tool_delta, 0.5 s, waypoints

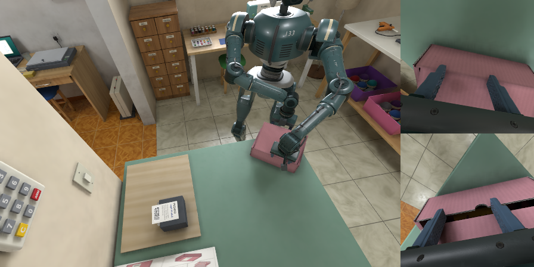R 364 837 660, -7 99 -12, 87 0 -49, 76. L 329 833 491, 13 97 23, -86 0 51, 70. Base. Camera 1727, -6 78 63, 100 8 0

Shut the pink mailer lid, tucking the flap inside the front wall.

R499501506500500499501 L431501477500484499501 B500500500
